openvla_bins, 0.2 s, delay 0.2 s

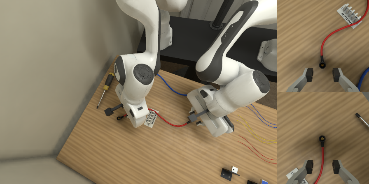R -58 88 663, -27 52 81, -48 -80 36, 40. L 253 113 623, -36 52 77, -43 -83 36, 40. Camera 711, -10 -35 -93

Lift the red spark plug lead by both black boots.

124 135 139 127 127 125 127 123 137 139 129 131 135 127
